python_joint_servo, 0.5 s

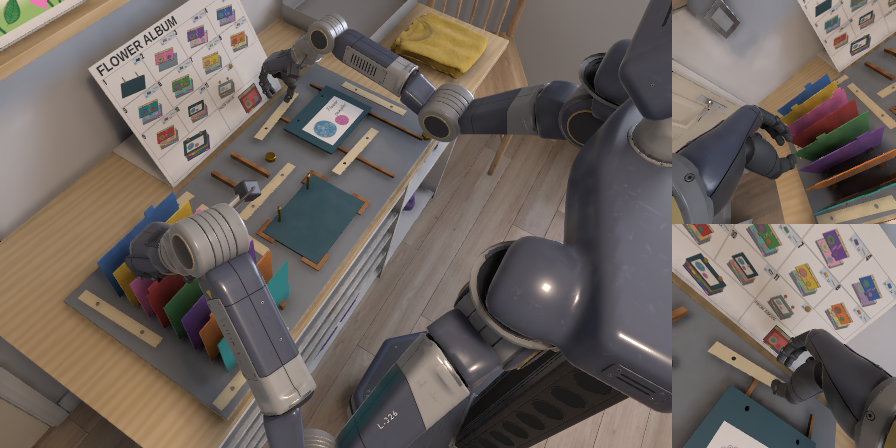R joints 8 59 -10 38 15 -59 -10, 735 -228 75, 0 0 -100, 99 11 0, 28, tips 15 25 124, 24 67 125, 6 69 125, -10 40 65, -21 39 59. L joints 64 70 -59 99 58 -88 21, 521 331 246, -1 0 -100, -100 0 1, 20, tips 15 -27 124, 24 -61 125, 6 -64 125, -10 -40 66, -21 -39 60. Torso joints 602. Base. Camera 161 547 941, 24 -51 -83, -85 -53 7
right.servo_j([0.145, 1.033, -0.177, 0.656, 0.260, -1.037, -0.175])
right.gripper.move(0.028)
right.move_thumb(0.015, 0.025, 0.124)
right.move_index(0.024, 0.067, 0.125)
right.move_middle(0.006, 0.069, 0.125)
right.move_ring(-0.010, 0.040, 0.065)
right.move_little(-0.021, 0.039, 0.059)
left.servo_j([1.122, 1.230, -1.035, 1.736, 1.021, -1.536, 0.365])
left.gripper.move(0.020)
left.move_thumb(0.015, -0.027, 0.124)
left.move_index(0.024, -0.061, 0.125)
left.move_middle(0.006, -0.064, 0.125)
left.move_ring(-0.010, -0.040, 0.066)
left.move_little(-0.021, -0.039, 0.060)
torso.move(0.602)
base.move(0.000, 0.000, 0.000)

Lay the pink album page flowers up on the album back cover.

right.servo_j([0.146, 1.032, -0.177, 0.659, 0.260, -1.040, -0.175])
right.gripper.move(0.030)
right.move_thumb(0.015, 0.024, 0.124)
right.move_index(0.024, 0.070, 0.125)
right.move_ring(-0.010, 0.040, 0.066)
right.move_little(-0.021, 0.039, 0.060)
left.servo_j([0.866, 1.242, -1.111, 1.497, 0.897, -1.392, 0.438])
left.gripper.move(0.016)
left.move_thumb(0.015, -0.031, 0.124)
left.move_index(0.024, -0.062, 0.126)
left.move_middle(0.006, -0.063, 0.125)
left.move_ring(-0.010, -0.040, 0.067)
